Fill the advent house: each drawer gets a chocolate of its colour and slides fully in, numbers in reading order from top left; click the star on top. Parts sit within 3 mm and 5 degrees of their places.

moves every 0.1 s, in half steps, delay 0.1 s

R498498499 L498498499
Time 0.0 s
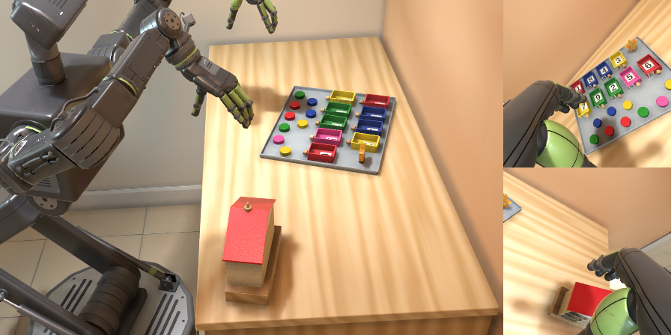C538 R478678525500600500597500475096t515488623i521606624m504606625r487607622l472604602e425646461 L492681636500600500403500526096t515512623i521394624m504394625r487393622l472396602e421676681

R500498486500504500500
R505498467500508500500
R508500445500514500500
R510500425500520500500
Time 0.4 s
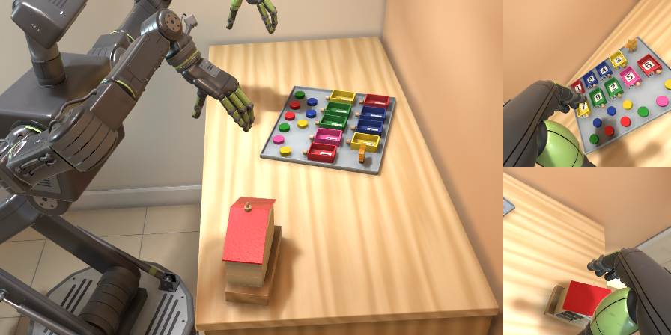C538 R479678519500600499595500470096t515488623i521606624m504606625r487607622l472604602e424647458 L492682637500600500403500526096t515512623i521394624m504394625r487393622l472396602e421676681

R508500425500520500500
R505498440500514500500
R502498465500508500500
hold
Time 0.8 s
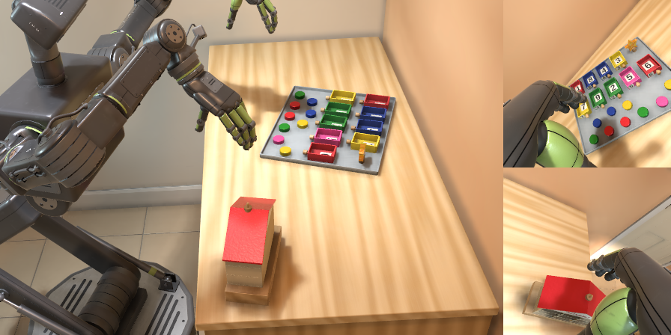C538 R480678506500600500591500459096t515488623i521606624m504606625r487607622l472604602e420649452 L492681636500600500403500526096t515512623i521394624m504394625r487393622l472396602e421676681

hold
hold
R499498497
hold
L498496496
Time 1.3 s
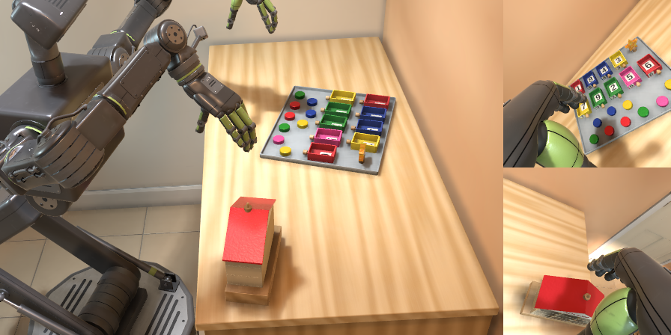C538 R480678506500600500591500459096t515488623i521606624m504606625r487607622l472604602e420649452 L492681637500600500403500526096t515512623i521394624m504394625r487393622l472396602e421676681

R498488499e499486502 L499486497e500488500
R498472499e499468502 L498470499e500474500
R498456499e499456502 L498454499e500458500
R497448498e501454503 L498448499e498450499
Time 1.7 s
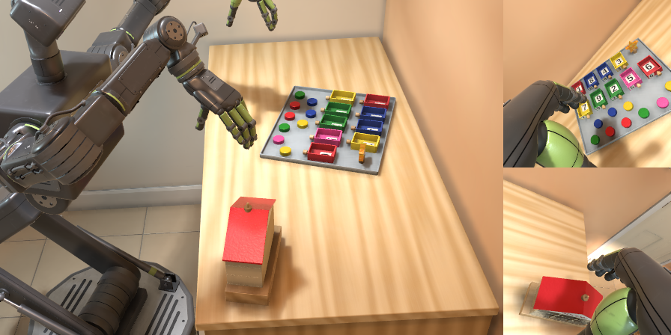C538 R481674506500600500591500459096t515488623i521606624m504606625r487607622l472604602e420644452 L492677637500600500403500526096t515512623i521394624m504394625r487393622l472396602e420670681

R497448498e501454503 L499448497e498450499
R498452499e501456503 L499452497e500456500
R498466499e502462501 L498464499e502470501
R498482499e503476499 L498482499e503488502
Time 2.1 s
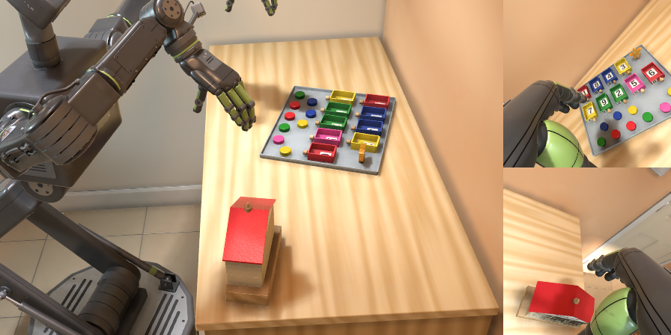C538 R480663506500600500591500459096t515488623i521606624m504606625r487607622l472604602e420634452 L493667636500600500403500526096t515512623i521394624m504394625r487393622l472396602e420661681

Le502496501
hold
L497496498
hold
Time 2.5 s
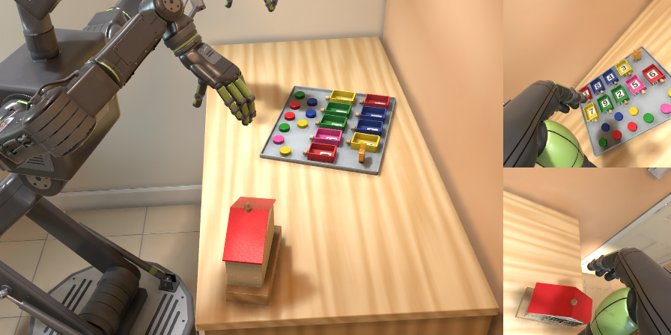C538 R481662506500600500591500459096t515488623i521606624m504606625r487607622l472604602e420633452 L493666636499600500403499526096t515512623i521394624m504394625r487393622l472396602e420660681

hold
B499502495
B498506484
B497511470
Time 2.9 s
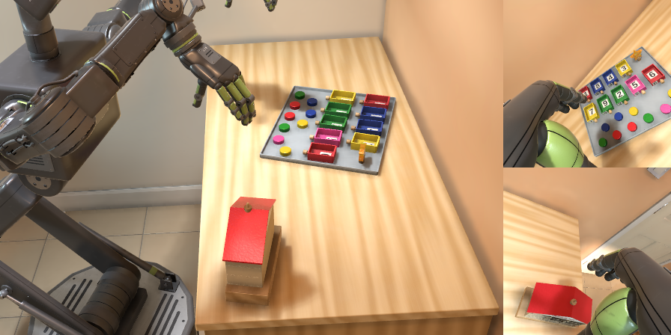C538 R480662505500600500591500458096t515488623i521606624m504606625r487607622l472604602e418633452 L493666636500600500404500527096t515512623i521394624m504394625r487393622l472396602e423660681

B496516458
B494520448
B493523438
B493526431
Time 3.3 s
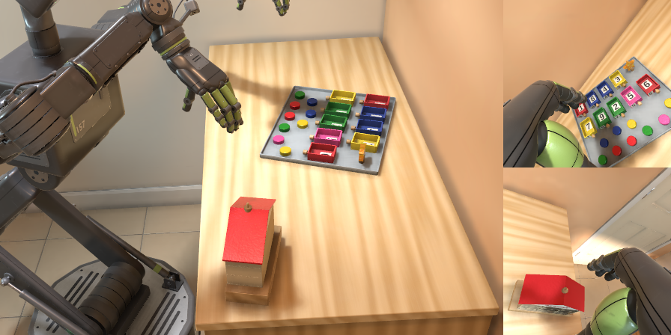C538 R472662500500600500584500446096t515488623i521606624m504606625r487607622l472604602e402633455 L503666627499600500408500539096t515512623i521394624m504394625r487393622l472396602e441660681

B493528427
B492528425
B492528424
B493527427
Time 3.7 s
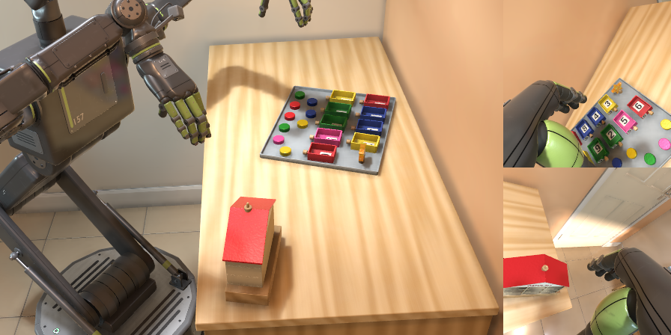C538 R458662492500600500570500429096t515488623i521606624m504606625r487607622l472604602e379633465 L516666610499600500419500559096t515512623i521394624m504394625r487393622l472396602e468660676

B494525433
B494522441
B494519450
B496515461
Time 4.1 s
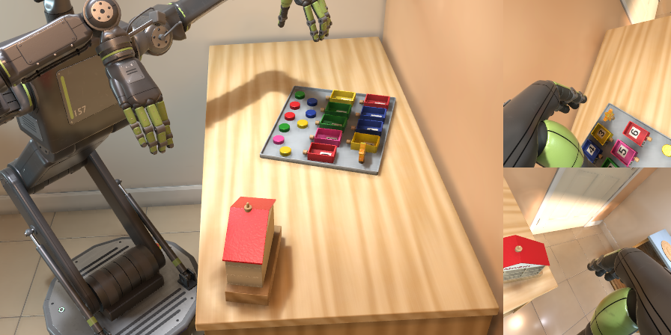C538 R445662488500600500555500417096t515488623i521606624m504606625r487607622l472604602e362633476 L524666592499600500432499573096t515512623i521394624m504394625r487393622l472396602e489660667

B497510474
B498504487
hold
hold
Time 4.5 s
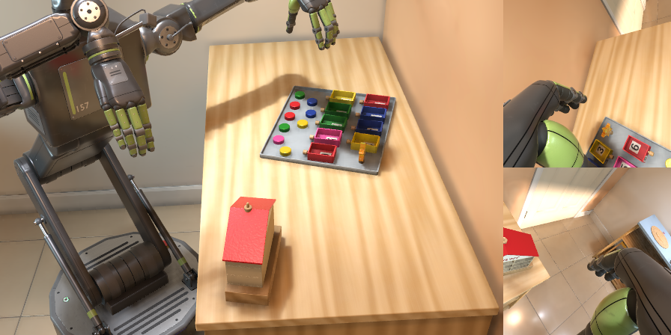C538 R440662488500600500550500413096t515488623i521606624m504606625r487607622l472604602e358633479 L526666586499600500437499578096t515512623i521394624m504394625r487393622l472396602e494660664

hold
hold
hold
R497498501 Lm500503500
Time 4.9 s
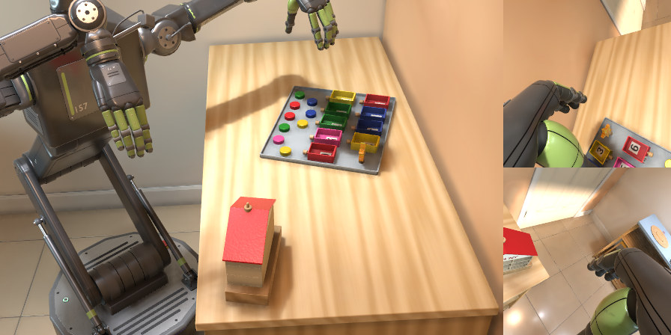C538 R440662487500600500550500413096t515488623i521606624m504606625r487607622l472604602e359633479 L526666586499600500437500578096t515512623i521394624m504394625r487393622l472396602e494660664

Li498500500m500520498r500513502l500503502
Li496500500m500547483r501546492l502524507
Li495500500m502554459r502560468l506556494
Lm503536455r502547450l507559464
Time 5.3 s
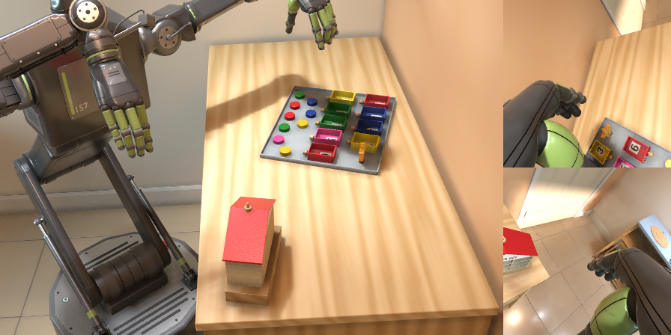C538 R439662487500600500550500413096t515488623i521606624m504606625r487607622l472604602e358633479 L526666586500600500437500578083t515512623i518395624m504433615r488429618l473414609e494660664

Li498500500m502513470r502518458l504535454
Lr501503478l501506469
Lm500501496l500499487
Ll500499496
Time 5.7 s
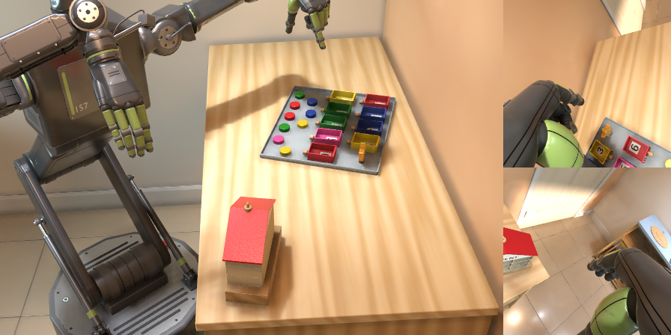C538 R440662487500600500550500413096t515488623i521606624m504606625r487607622l472604602e358633479 L526666586500600500437500578071t515512623i515395624m506456575r490460569l478461563e494660664

Lr500500498
L497500501502498501500l500500499
L499504502502494501500
L501510503503488502500l501500499
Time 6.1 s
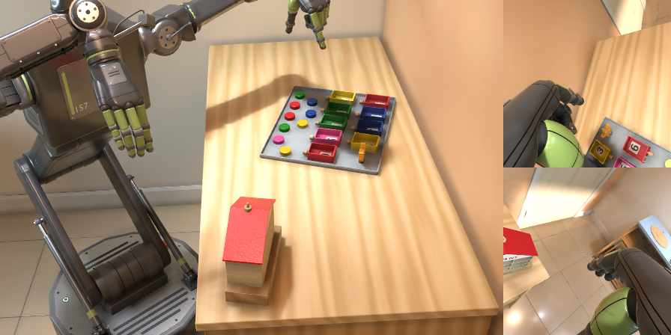C538 R440662487500600500550500413096t515488623i521606624m504606625r487607622l472604602e358633479 L526666586499600501436499577071t515512623i515394624m506457574r490460566l478461560e494660664

L501514506505484503500e495492504
L503518509508480503500e493490507
L505520513508476503500e493492507
L506526516507472505500e491488506
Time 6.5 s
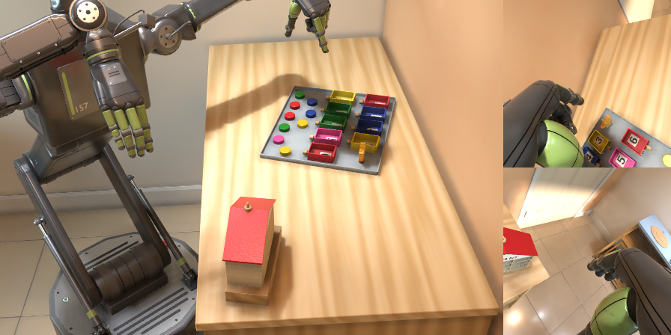C538 R440662487500600500550500413096t515488623i521606624m504606625r487607622l472604602e358633479 L527670588496600505427494568071t515512623i515394624m506457574r490460566l479461560e493658665

L508530520508468503500e489488509
L507532524508466503500e489490509
L509534530508462503500e486486510
L511536537509458501500e484486513
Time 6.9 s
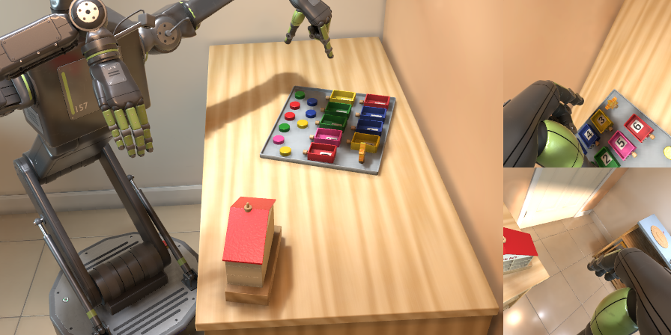C538 R440662487500600500550500413096t515488623i521606624m504606625r487607622l472604602e358633479 L529677593492599509413489548071t515512623i515394624m506457574r490460566l479461560e490656667

L509538543510454500500e483488515
L509540547508452498500e481492516
L507542553507452497500e479496520
L507544561505450496500e475496522
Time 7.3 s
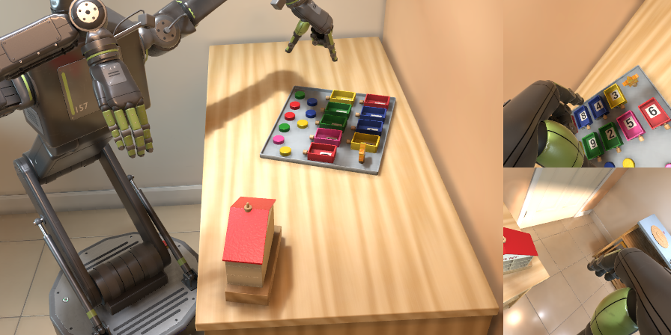C538 R439662487500600500550500413096t515488623i521606624m504606625r487607622l472604602e358633479 L532686602488599511402487514071t515512623i515394624m506457574r490460566l479461560e486654671

L505546564503450495500e474500524
L501546566505450493500e475500522
L496546565503450492500e475504522
L494548566503452492500e474508524
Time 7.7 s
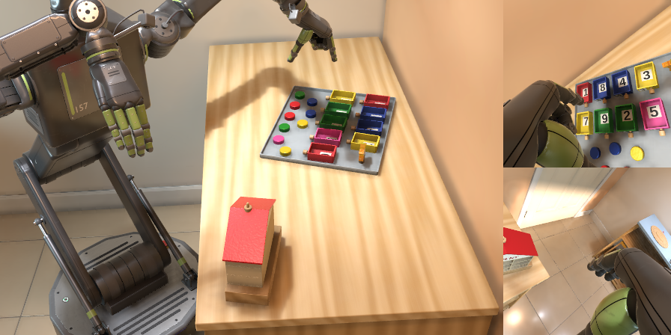C538 R439662488500600500550500413096t515488623i521606624m504606625r487607622l472604602e358633479 L533697616488599509403491476071t515512623i515394624m506457574r490460566l479461560e480654676

L489548565502454494500e474508521
L486548563500454493500e474510521
L484546559501458491500e475516522
L480546554500460493500e476516520
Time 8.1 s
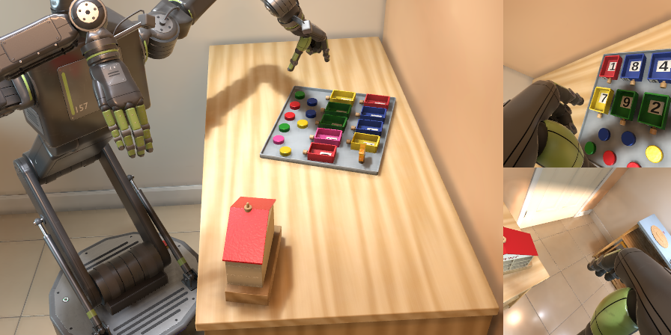C538 R439662487500600500550500413096t515488623i521606624m504606625r487607622l472604602e358633479 L531708630491599505417496445071t515512623i515394624m506457574r490460566l479461560e474657681

L476544549500464493500e478520519
L475542544500466493500e479520517
L475538536497470493500e481520514
L476536532499474494500e480516515
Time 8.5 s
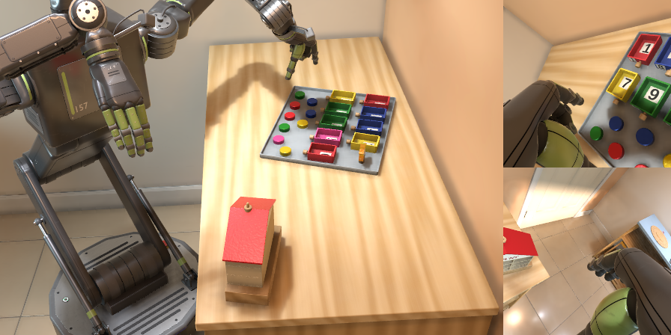C538 R439662488500600500550500413096t515488623i521606624m504606625r487607622l472604602e358633479 L526718641496600503434499425071t515512623i515394624m506457574r490460566l479461560e469661685

L477532526499478494500e482512512
L479528520499480497500e490516508
L483522515499484497500e489512509
L485516511499488497500e491510506
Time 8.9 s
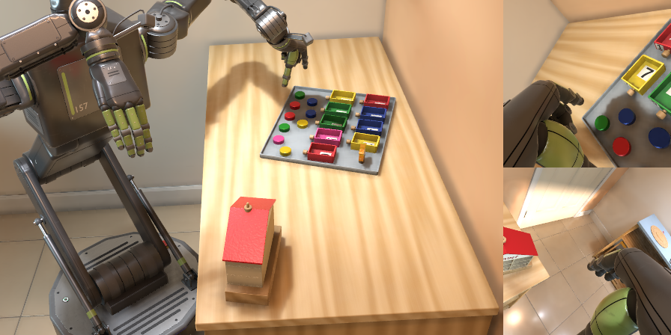C538 R439662488500600500550500413096t515488623i521606624m504606625r487607622l472604602e358633479 L522725646499600501447500415071t515512623i515394624m506457574r490460566l479461560e466664687

L490510508498492499500e491506506
L493504503e496504502
hold
L498498499
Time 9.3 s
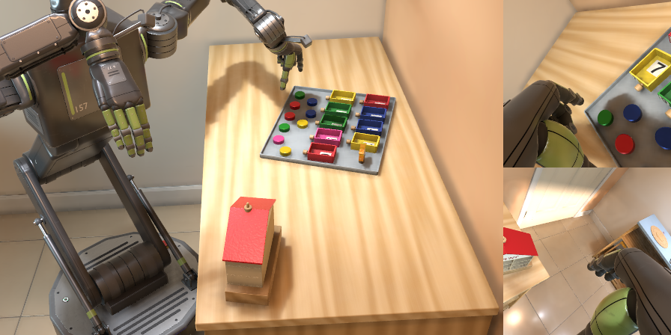C538 R439662488500600500550500413096t515488623i521606624m504606625r487607622l472604602e358633479 L520727648500600500452500412071t515512623i515394624m506457574r490460566l479461560e465665688

hold
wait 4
L498496496
hold
hold
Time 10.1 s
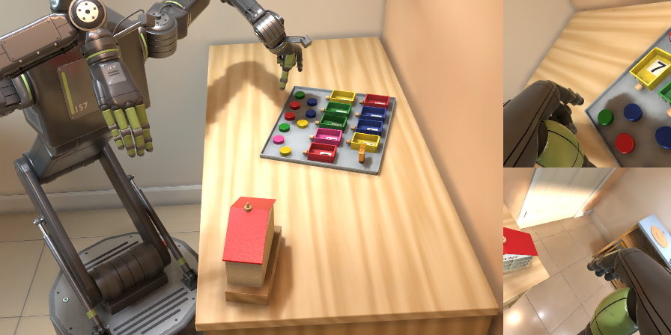C538 R439662488500600500550500413096t515488623i521606624m504606625r487607622l472604602e358633479 L520727647500600500451500413071t515512623i515394624m506457574r490460566l479461560e465665688

hold
L502510497t500489502i500511502
L505526493
L507542490501498498500t500487501i500514501
L509548487t500490500i500511500
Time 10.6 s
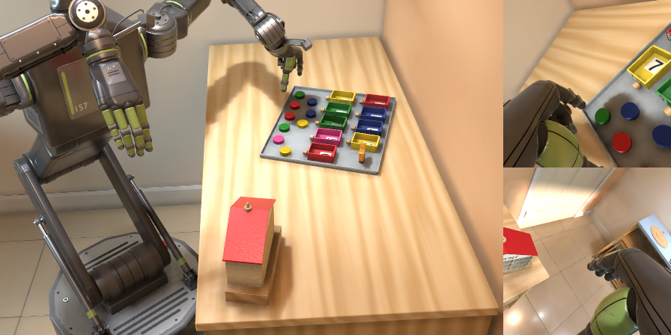C538 R439662488500600500550500413096t515488623i521606624m504606625r487607622l472604602e358633479 L521731647500600500452500412056t515502625i515405626m506457574r490460566l479461560e468665686

L506542487t500491499i500510499
L504530491t500491499i500510499
L501514496t500490500i500510500
Lt500491500i500505500
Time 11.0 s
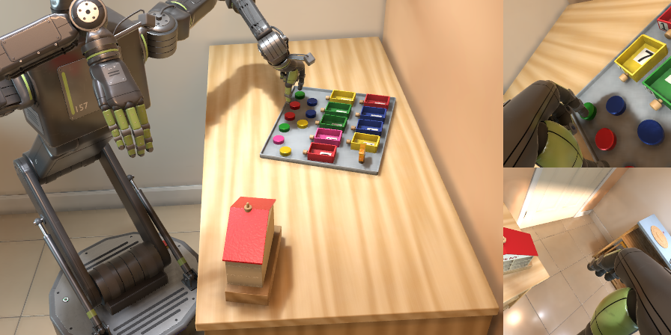C538 R439662488500600500550500413096t515488623i521606624m504606625r487607622l472604602e358633479 L522740645500600500452500412036t515490624i515420625m506457574r490460566l479461560e473666684

Lt500497500i500503500
Lt500498500
Li500502500
Lt500492499i500509499m500500498r500500498l500500499
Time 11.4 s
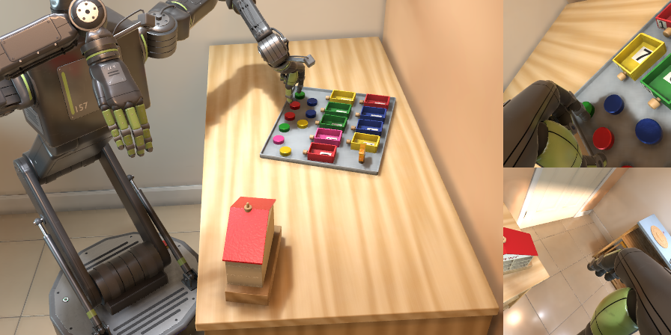C538 R439662488500600500550500413096t515488623i521606624m504606625r487607622l472604602e358633479 L522740645500600500452500412028t515484624i515424625m506457574r490460566l479461560e473666684

L498502499t500496500i500503500m500499500r500500499l500500499
L500506500t499500500i500498500m500500501r500500501l500500501
L500508500r500500501l500500501
L500508500t500502500
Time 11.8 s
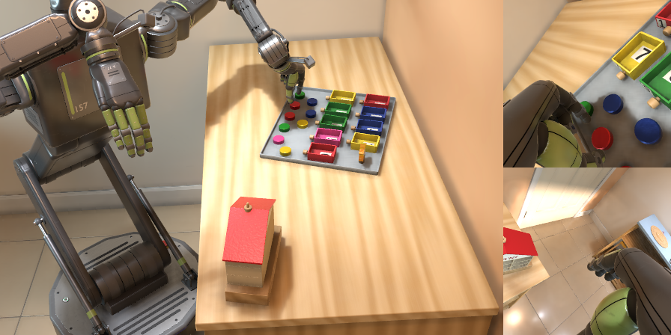C538 R439662488500600500550500413096t515488623i521606624m504606625r487607622l472604602e358633479 L522741645500600500452500412024t515481624i515426625m506457574r490460566l479461560e473666684

L498510499
L498510499
L500508500
L500508500
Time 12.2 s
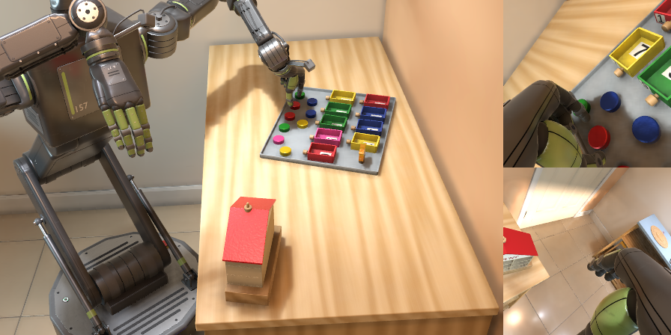C538 R439662488500600500550500413096t515488623i521606624m504606625r487607622l472604602e358633479 L522744645500600500452500412025t515482624i515425625m506457574r490460566l479461560e474666683

L498510499
L498510499
L498508499
L498508499
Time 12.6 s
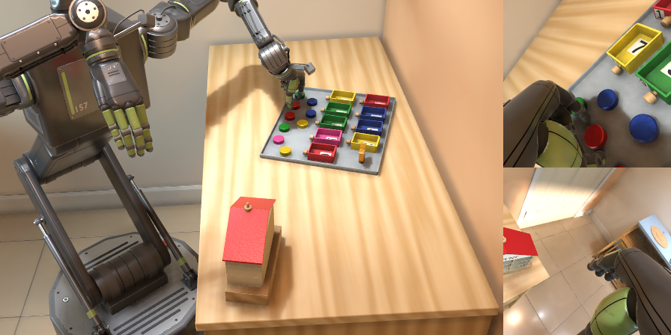C538 R439662488500600500550500413096t515488623i521606624m504606625r487607622l472604602e358633479 L522746645500600500452500412025t515482624i515425625m506457574r490460566l479461560e475666682

L498510499
L500510500
L500508500
L498508499
